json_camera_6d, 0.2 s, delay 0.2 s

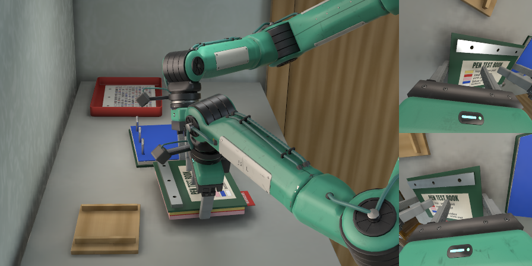R -26 66 1438, 4 100 4, -19 -3 98, 78. L 2 123 1307, -9 72 69, -18 -69 70, 78. Base. Camera 668, 3 -92 -39
{"right": {"position": [-0.026, 0.066, 1.438], "rotation": [-0.981, 0.046, -0.188, -0.189, -0.030, 0.981], "gripper": 0.078}, "left": {"position": [0.002, 0.123, 1.307], "rotation": [-0.979, 0.066, -0.192, -0.184, -0.693, 0.697], "gripper": 0.078}, "base": [0.000, 0.000, 0.000]}

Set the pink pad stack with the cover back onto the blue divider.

{"right": {"position": [-0.021, 0.020, 1.408], "rotation": [-0.980, 0.046, -0.193, -0.193, 0.003, 0.981], "gripper": 0.075}, "left": {"position": [0.004, 0.071, 1.292], "rotation": [-0.980, 0.063, -0.191, -0.177, -0.719, 0.673], "gripper": 0.075}, "base": [0.000, 0.000, 0.000]}
